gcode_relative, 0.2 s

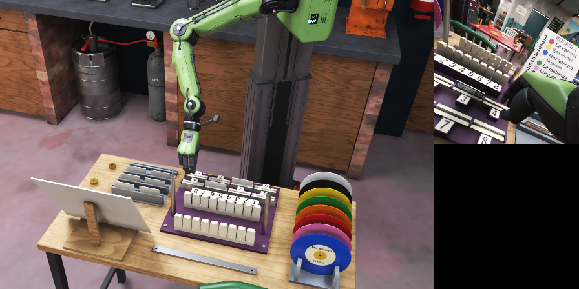R 320 -511 865, 15 5 -99, 82 -56 9, 13, tips 15 33 125, 24 60 125, 6 61 125, -10 40 66. Base. Camera 1568 -836 1956, -76 25 -60, 28 96 4

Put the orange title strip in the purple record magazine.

G91 G1 X-17.6 Y-47.8 Z0.7 A0.1 B0.2 C1.7 S12.5
